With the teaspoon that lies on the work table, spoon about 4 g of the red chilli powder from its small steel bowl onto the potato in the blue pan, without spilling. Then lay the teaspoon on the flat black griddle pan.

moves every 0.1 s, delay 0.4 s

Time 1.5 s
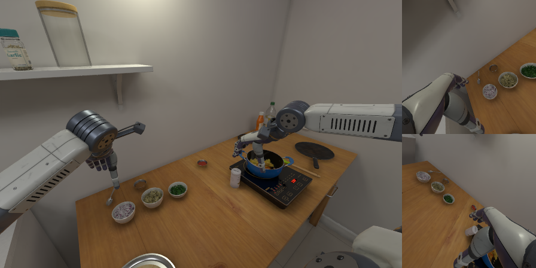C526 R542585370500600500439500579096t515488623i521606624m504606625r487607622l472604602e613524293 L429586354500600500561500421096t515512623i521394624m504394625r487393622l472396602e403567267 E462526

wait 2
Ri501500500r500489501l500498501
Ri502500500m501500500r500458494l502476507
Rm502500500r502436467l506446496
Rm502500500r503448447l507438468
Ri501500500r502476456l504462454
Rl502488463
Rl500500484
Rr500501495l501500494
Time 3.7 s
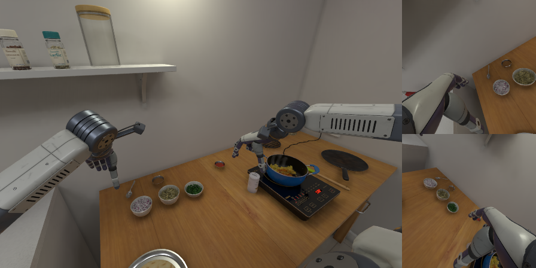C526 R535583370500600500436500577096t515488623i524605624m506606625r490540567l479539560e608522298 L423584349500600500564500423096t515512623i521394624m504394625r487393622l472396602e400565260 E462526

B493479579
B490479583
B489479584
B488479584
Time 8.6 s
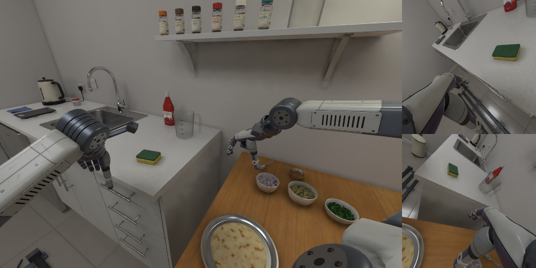C526 R535590371500600500436500577096t515488623i524605624m506606625r490540567l479539560e610528296 L423590350500600500564500423096t515512623i521394624m504394625r487393622l472396602e401572263 E456527

hold
hold
hold
hold
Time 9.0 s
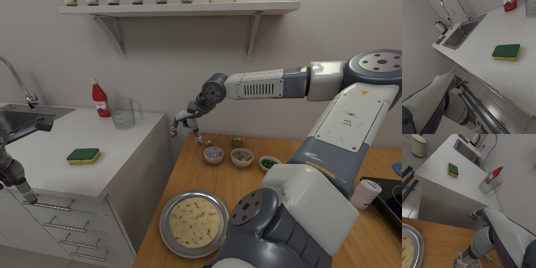C532 R490581372500600500415500552096t515488623i524605624m506606625r490540567l479539560e584520324 L390582316500600500585500448096t515512623i521394624m504394625r487393622l472396602e397563226 E438533

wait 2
R503503507t500511501i500485501m500488500
R506506516499501501500
R511511528498503502500t500513501i500487500m500488500
R515514538498504502500t500512500i500490500m500488500
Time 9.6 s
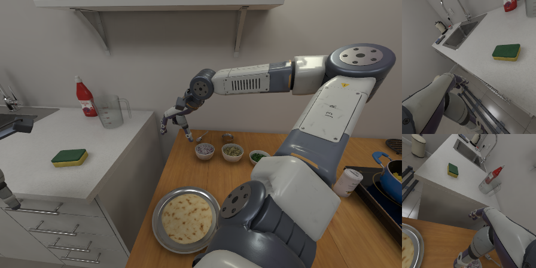C533 R481581371500600500412500547096t515488623i524605624m506606625r490540567l479539560e577519329 L385582309500600500588500453096t515512623i521394624m504394625r487393622l472396602e397563220 E437533

R517517544497504503500t500513500i500488500m500488500
R518518546497504503500t500512500i500488500m500488500
R519518548497504502500t500511500i500488500m500488500
R519518548498504502500t500511500i500488500m500488500
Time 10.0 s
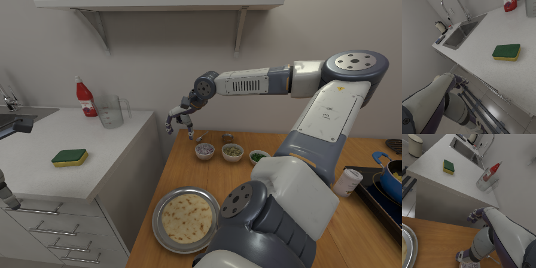C533 R485585382498600498413499550073t515502624i524588625m506591625r490540567l479539560e578524332 L385582309500600500588500453096t515512623i521394624m504394625r487393622l472396602e397563220 E437533

R519518547498504503500t500510500i500488500m500488500
R519519546498504503500t500509500i500494500m500488500
R517521544498504502500t500510500i500495500m500495500
R516523542498503501500t500503500m500496500
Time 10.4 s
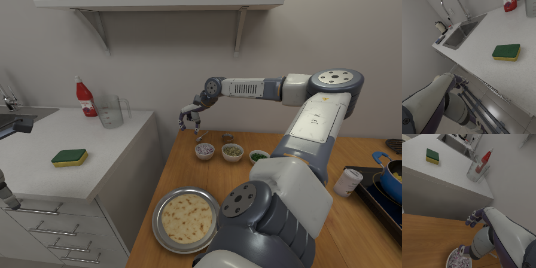C533 R493592401493600493416498555042t515517624i524572626m506576625r490540567l479539560e576534338 L385582309500600500588500453096t515512623i521394624m504394625r487393622l472396602e397563220 E437533

R515524539499503501500t500504500
R515526536499502501500t500503499i500498499m500497499r500500499l500500499
R513526531499502501500t501508498i500496499m500495498r500500497l500500498
R511525527t500501500i500501500m500499500r500500499l500501500
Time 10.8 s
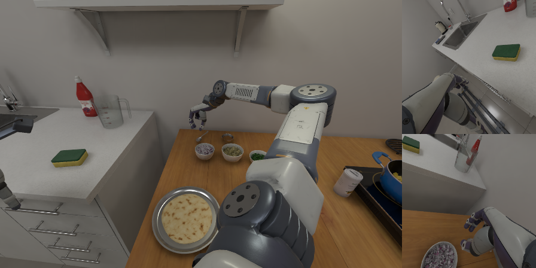C533 R500601420489599490419497559023t515527625i524564626m506566626r490540567l479539560e571544345 L385581309500600500588500453096t515512623i521394624m504394625r487393622l472396602e397563220 E437533

R508520521500501501500m500501501
R505514515r500500501l500500501
R503506507i500501500
R501501502
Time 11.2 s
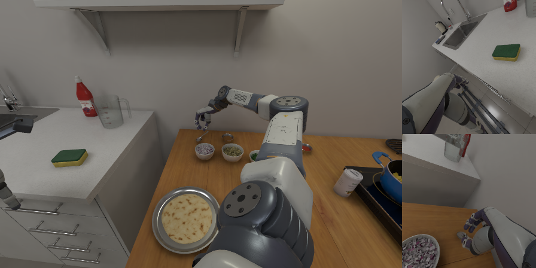C533 R506612433487598488421497561014t516532623i524561625m506562624r490540565l479539559e562554351 L385582309500600500588500453096t515512623i521394624m504394625r487393622l472396602e397563220 E437533

hold
R500500500
R500501501500501500500
R499507508
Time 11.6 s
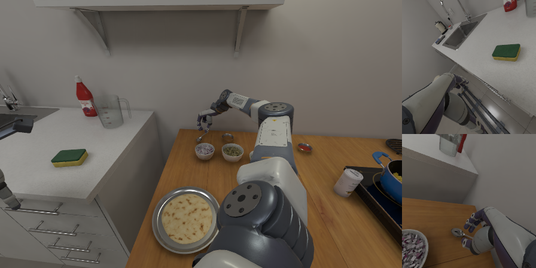C533 R508615437486598488421496561019t515530624i524564625m506564626r490540566l479539560e558557353 L385582309500600500588500453096t515512623i521394624m504394625r487393622l472396602e397563220 E437533

R498513515500502500500
R497519519500502500500
R498521518500502499500
R499519511
R500515504
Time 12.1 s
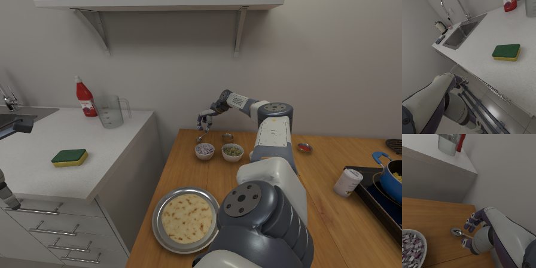C533 R507617439486598489422496562019t515530624i524564625m506564626r490540566l479539560e554561355 L385581309500600500588500453096t515512623i521394624m504394625r487393622l472396602e397563220 E437533

R501513501
R500512500
R499508500500501500500
hold
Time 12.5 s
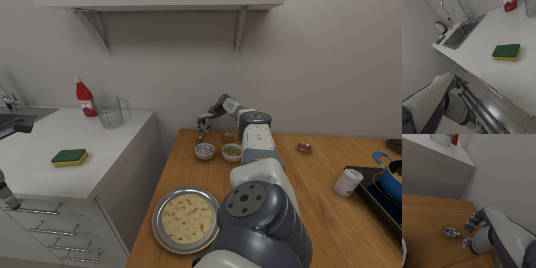C533 R507625445487598488423497564019t515530624i524564625m506564626r490540566l479539560e543568357 L385582309500600500588500453096t515512623i521394624m504394625r487393622l472396602e397563220 E437533

hold
R501499500
hold
R500502501
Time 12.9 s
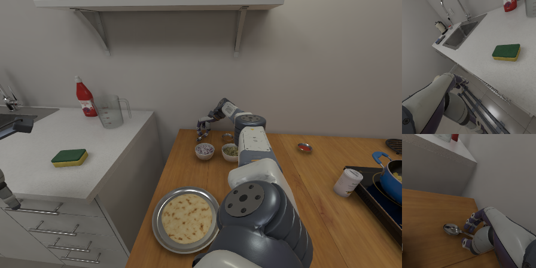C533 R507629445486598489424497565019t515530624i524564625m506564626r490540566l479539560e542569358 L385582309500600500588500453096t515512623i521394624m504394625r487393622l472396602e397563220 E437533

R500504500
hold
R500501500
hold
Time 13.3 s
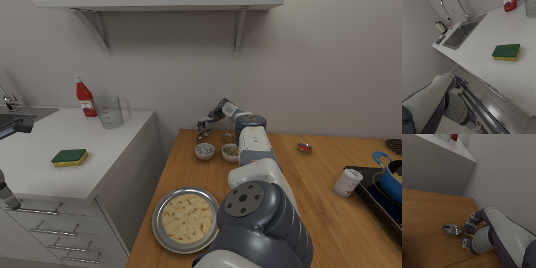C533 R507629445486598489424497565019t515530624i524564625m506564626r490540566l479539560e542570358 L385582309500600500588500453096t515512623i521394624m504394625r487393622l472396602e397563220 E437533

hold
R500502500
R500504500
hold
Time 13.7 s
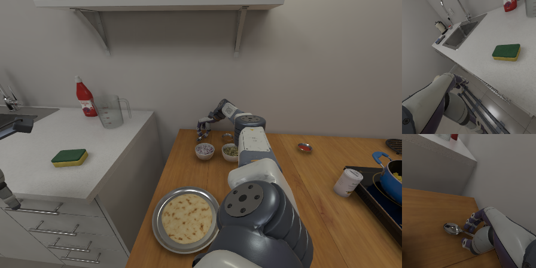C533 R507630445486598489424497565019t515530624i524564625m506564626r490540566l479539560e542570358 L385582309500600500588500453096t515512623i521394624m504394625r487393622l472396602e397563220 E437533

hold
hold
R499500501500501500500
R499498502500503500500m501501500
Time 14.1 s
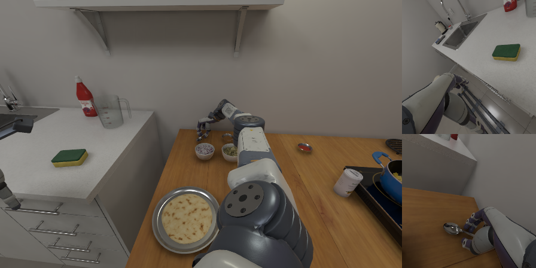C533 R507630445486598489424497565019t515530624i524564625m506563625r490540566l479539560e541570358 L385581309500600500588500453096t515512623i521394624m504394625r487393622l472396602e397563220 E437533

R499498503
R500500503
hold
Rm499500500
R500500501
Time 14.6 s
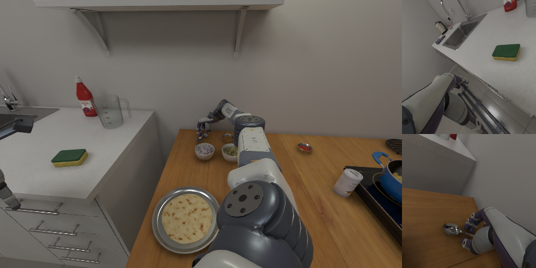C533 R507630446486598489425497567020t515530624i524564625m506564625r490540566l479539560e542570358 L385582309500600500588500453096t515512623i521394624m504394625r487393622l472396602e397563220 E437533

Rt500505500i500496500m500495500
Rm500495500
Rt500505500i500495500m500495500
Rt500505500i500495500m500495500
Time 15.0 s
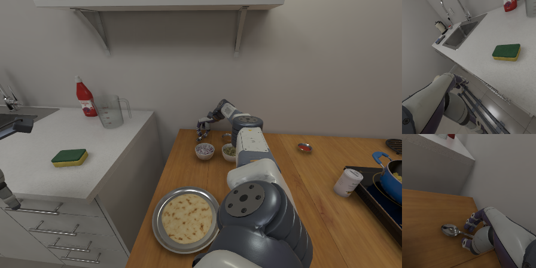C533 R507630446486598489425497567020t515530624i524564625m506564625r490540566l479539560e540571358 L385582309500600500588500453096t515512623i521394624m504394625r487393622l472396602e397563220 E437533

Rt500504500i500495500m500495500
Rt500505500i500495500m500495500
Rt499500500i500495500m500500499
Rt500499500i500495500m500501500
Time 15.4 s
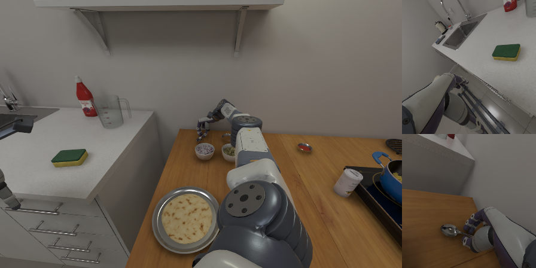C533 R506630447486598489425497567010t515535624i524560625m506559625r490540566l479539560e539571358 L385582309500600500588500453096t515512623i521394624m504394625r487393622l472396602e397563220 E437533

Rt500505498i499498499m500497499
Rt501512496i499498498m500495498r500500497l501500498
hold
Rt501510497r500500497l501500497
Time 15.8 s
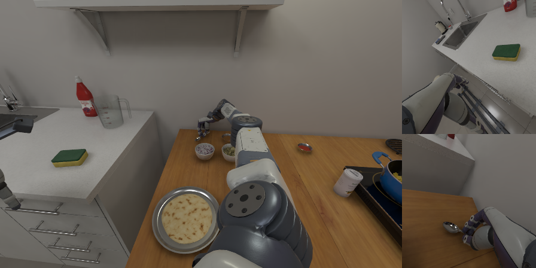C533 R506630447486598489425496567004t515536625i524555626m506556625r490540566l479539560e539571358 L385582309500600500588500453096t515512623i521394624m504394625r487393622l472396602e397563220 E437533

Rt501508498i499496499m499496499r500500497l501500497
hold
Rr500500497l500500498
R500497500r500500497l500500498
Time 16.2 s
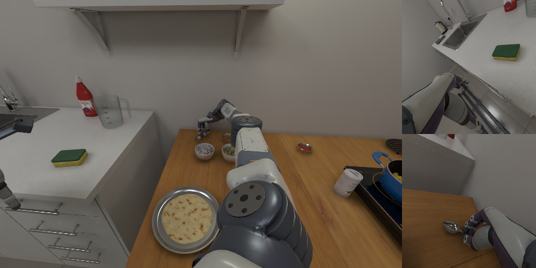C533 R506630447486598489425497567002t515538624i524555625m507555625r490540564l479539558e539571358 L385582309500600500588500453096t515512623i521394624m504394625r487393622l472396602e397563220 E437533

R500492500
R498484498500501500500m500496498r500501498l500501498
R493475495501502499500
R487467490502503498500
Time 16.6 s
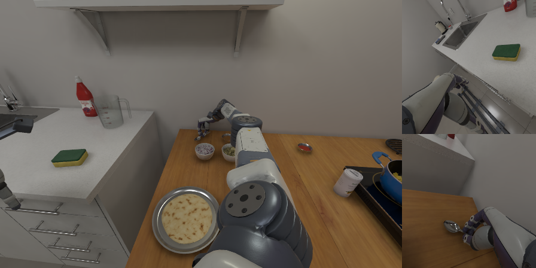C533 R506630447486598489425497567002t516538624i524555626m506555626r490540560l479539555e540570358 L385582309500600500588500453096t515512623i521394624m504394625r487393622l472396602e397563220 E437533

R481461487502504498500t500508497r500501499l500501499
R475460486503506498500
R467463487504508498500
R461470487504509496500r499501499l500501499
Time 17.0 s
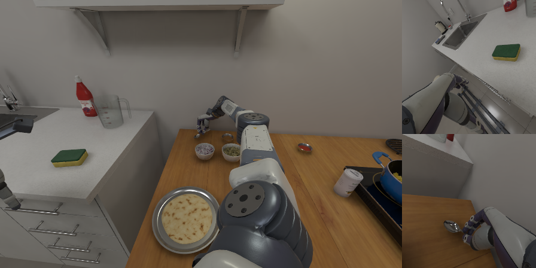C533 R504622445487599491427497568002t516538625i524555626m506555625r490541558l479540553e549564356 L385582309500600500588500453096t515512623i521394624m504394625r487393622l472396602e397563220 E437533

R457477487504510495500
R454482487505511495500
R454484488506511495500
R458485489506510496500
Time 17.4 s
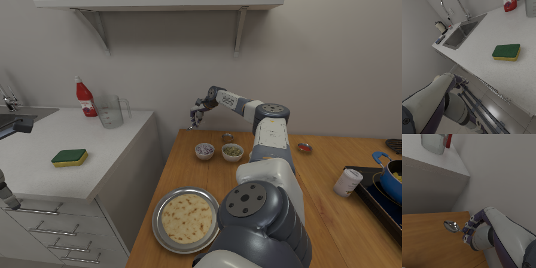C533 R493607440490599497433496575002t515538624i524555626m506555625r490541557l478541552e555558354 L385582309500600500588500453096t515512623i521394624m504394625r487393622l472396602e397563220 E437533

R464487491505509496500
R474491493503507497500
R481494495502505498500
R490497498
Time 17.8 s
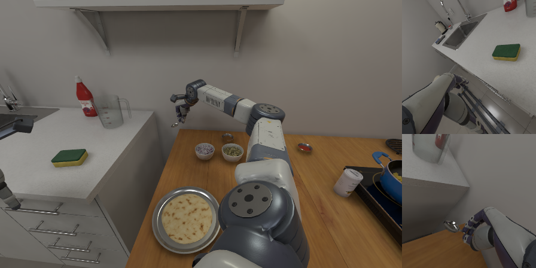C533 R474599435498600505445495583002t515538624i524555626m506555625r490542557l478542551e548561357 L385582309500600500588500453096t515512623i521394624m504394625r487393622l472396602e397563220 E437533

R496499499
R500500500
hold
hold
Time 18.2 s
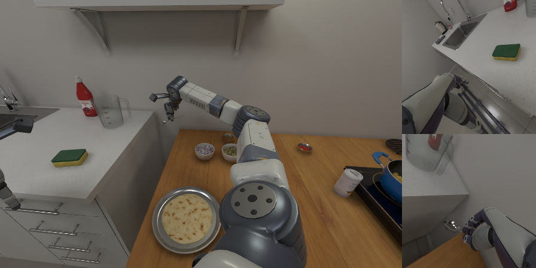C533 R464595433502600509453493588002t515538624i524555626m506555625r490542557l478542551e541563359 L385582309500600500588500453096t515512623i521394624m504394625r487393622l472396602e397563220 E437533

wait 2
B499500494
B498499485
B497499474
B495498463
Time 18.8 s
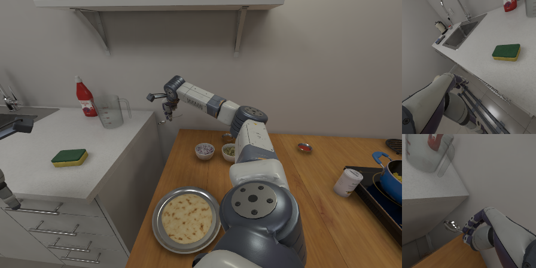C533 R464595433503600509453493588002t515538624i524555626m506555625r490542557l478542551e540563359 L385582309500600500588500453096t515512623i521394624m504394625r487393622l472396602e397563220 E437533

B494497453
B492497444
B491496437
B491494432
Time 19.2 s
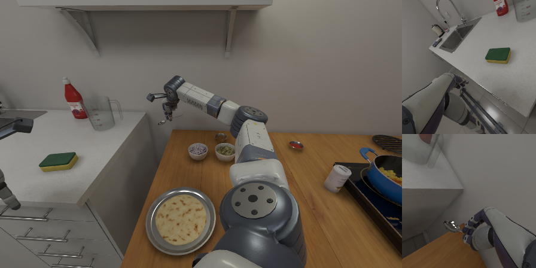C533 R466593436503600509453493588002t515538624i524555626m506555625r490542557l478542551e543561362 L386579313500600500588500453096t515512623i521394624m504394625r487393622l472396602e398560223 E437533

B491493426
B490493421
B490493419
B491492420
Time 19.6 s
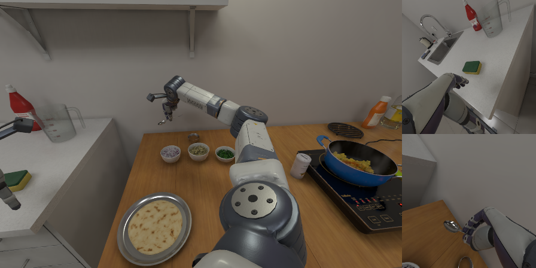C533 R474597439503600509456493590002t515538624i524555626m506555625r490542557l478542551e548565362 L390584319500600500586500449096t515512623i521394624m504394625r487393622l472396602e398565229 E437533

B492491422
R499500500500500499500 B493491424
B493491427
B494491432
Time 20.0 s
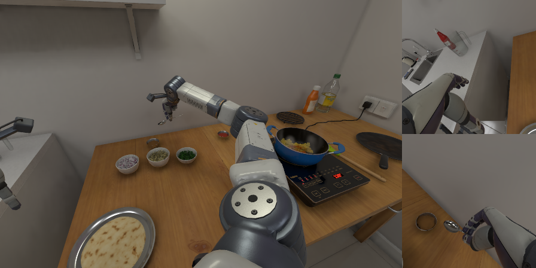C533 R473597445503600509457493590002t515538624i524555626m506555625r490542557l478542551e546565367 L388583325500600500586500449096t515512623i521394624m504394625r487393622l472396602e396564235 E437533

B496492439
B497494447
B497495457
B498495467
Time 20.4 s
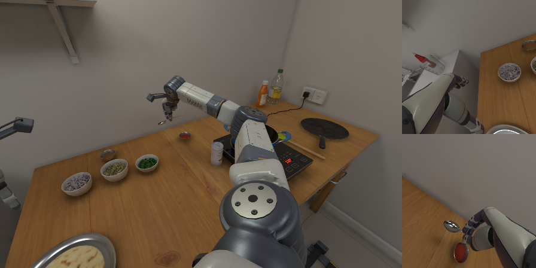C533 R475595435503600509456493589002t515538624i524555626m506555625r490542557l478542551e549563358 L392582313500600500587500450096t515512623i521394624m504394625r487393622l472396602e401563224 E437533

B499497478
B499499489
Rt500507498i499495498m500496498r500501500
hold
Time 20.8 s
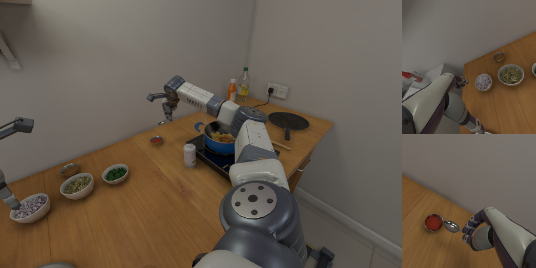C534 R464598435503600509453493588002t515538624i524555626m506555625r490542557l478542551e540566361 L385584311500600500588500453096t515512623i521394624m504394625r487393622l472396602e397566222 E437533

hold
hold
hold
hold
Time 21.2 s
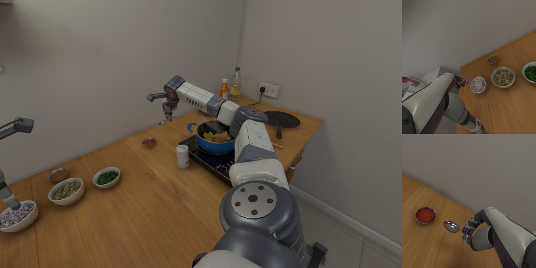C534 R461597436503600509451493587002t515538624i524554625m507555625r490543557l478542551e538565363 L384583311500600500589500454096t515512623i521394624m504394625r487393622l472396602e397565222 E437533

hold
R494505502502500497500
R487512504505500493500
R479520505508500489500
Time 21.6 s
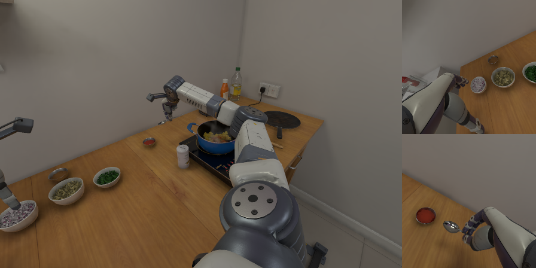C534 R462597436503600509452493587002t515537624i524554625m507555625r490543557l478542551e539565363 L384583311500600500589500454096t515512623i521394624m504394625r487393622l472396602e397565222 E437533

R475523506510500487500
R474523506510500487500
R477521505509500488500
R483516504507500491500
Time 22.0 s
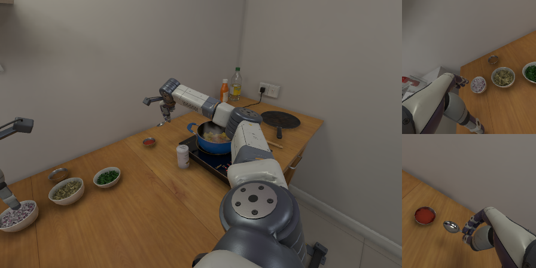C533 R457601438512598516451492587002t515537624i524554625m507555625r490543557l478542551e532568364 L384583312500600500589500454096t515512623i521394624m504394625r487393622l472396602e397565222 E437533

R489510502505500494500
R495505501
R499502500501500499500
R501500500
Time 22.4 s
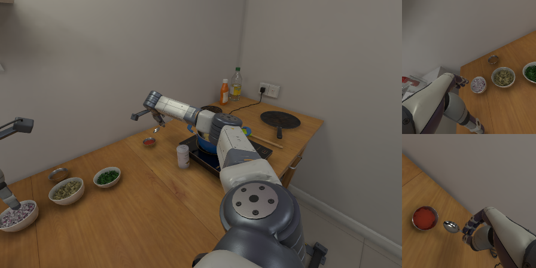C533 R448610441528592527449490586002t515537624i524554625m507555625r490543557l478542551e519572364 L384583311500600500589500454096t515512623i521394624m504394625r487393622l472396602e398565222 E437533

hold
R499500500500500499500
R495501498503501493500
R491502495506502487500
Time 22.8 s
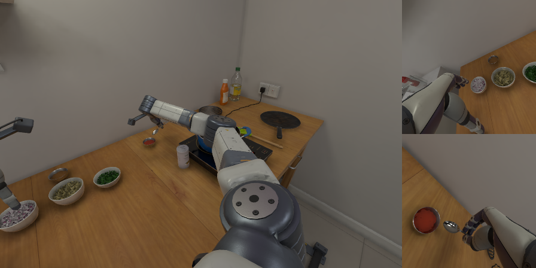C533 R447611441531591529449489585002t515537624i524554625m507555625r490543557l478542551e517573364 L384583311500600500589500454096t515512623i521394624m504394625r487393622l472396602e397565222 E437533

R488503493508502484500
R488504493508502484500
R490508494506502486500
R492513495505501489500
R495516497503500493500i499497499m499496498
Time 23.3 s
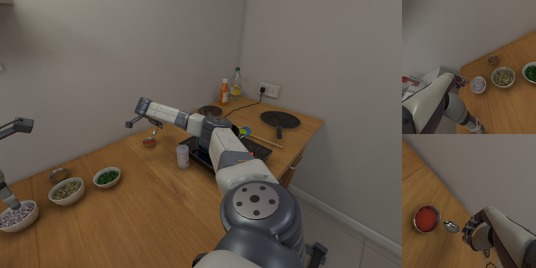C533 R445611440542584534449491586002t515537624i524554625m507555625r490543557l478542551e509573363 L384583311500600500589500454096t515512623i521394624m504394625r487393622l472396602e397565222 E437533

R497515498501500498500
R498511499
R497508498499500502500
R496506497498500503500
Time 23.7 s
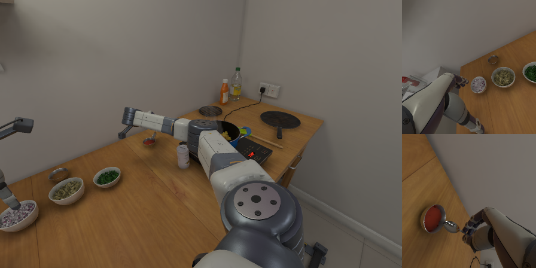C533 R442615438557572539450493586002t515537624i524554625m507555625r490543557l478542551e500576361 L384583312500600500589500454096t515512623i521394624m504394625r487393622l472396602e397565222 E437533

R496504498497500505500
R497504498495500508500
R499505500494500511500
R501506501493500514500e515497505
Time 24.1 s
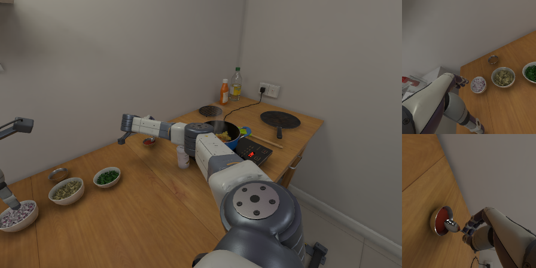C533 R441619437557573539450493586002t515537624i523554625m506554625r490543557l478542551e500577360 L384583311500600500589500454096t515512623i521394624m504394625r487393622l472396602e397565222 E437533

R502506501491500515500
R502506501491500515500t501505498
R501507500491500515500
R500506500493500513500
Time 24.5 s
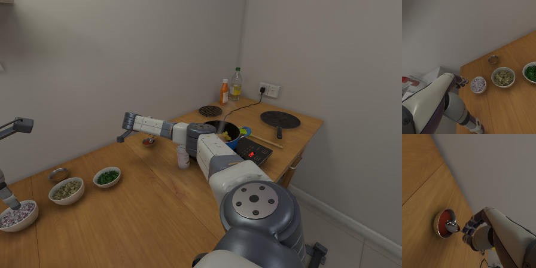C533 R439622436547582533451493587001t515538624i523554625m506554625r490543557l478542551e504577361 L384583311500600500589500454096t515512623i521394624m504394625r487393622l472396602e398565222 E437533

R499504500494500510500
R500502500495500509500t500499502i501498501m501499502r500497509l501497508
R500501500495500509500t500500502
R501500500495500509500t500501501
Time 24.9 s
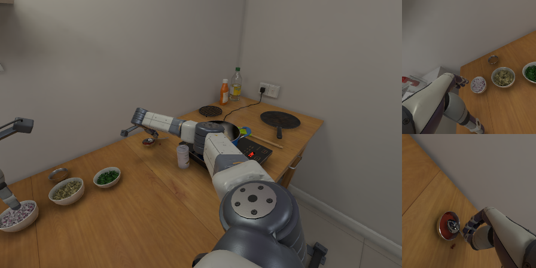C533 R439625436528594522452494588000t515543623i523552625m506552624r490543557l478542551e510578362 L384583312500600500589500454096t515512623i521394624m504394625r487393622l472396602e397565222 E437533

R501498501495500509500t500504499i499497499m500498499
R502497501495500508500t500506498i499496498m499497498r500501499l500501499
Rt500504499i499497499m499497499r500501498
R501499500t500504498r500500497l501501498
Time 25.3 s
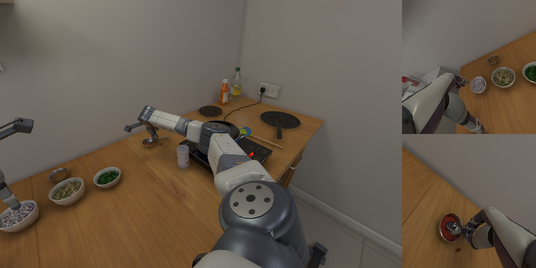C533 R438626436515598515453494588000t515541625i524552626m507551626r490540565l479539558e514578363 L384583311500600500589500454096t515512623i521394624m504394625r487393622l472396602e397565222 E437533

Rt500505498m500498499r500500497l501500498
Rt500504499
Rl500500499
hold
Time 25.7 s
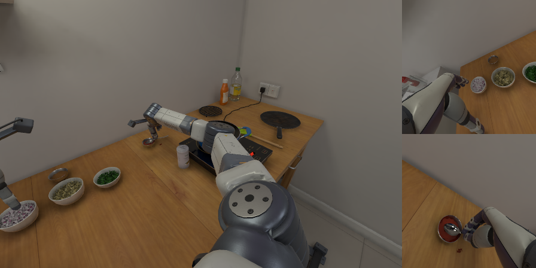C533 R439625436506599510454494588000t515542625i524551626m506550625r490541564l478540558e516578363 L384583311500600500589500454096t515512623i521394624m504394625r487393622l472396602e397565222 E437533

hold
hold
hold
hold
